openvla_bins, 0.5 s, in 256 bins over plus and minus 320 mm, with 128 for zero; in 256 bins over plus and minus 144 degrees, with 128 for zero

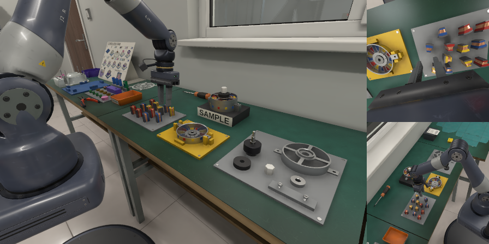R -73 -78 741, -4 93 35, -75 -26 61, 30. Base. Camera 343, -6 -89 -45

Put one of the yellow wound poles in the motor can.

117 125 146 132 140 129 70 128 128 128
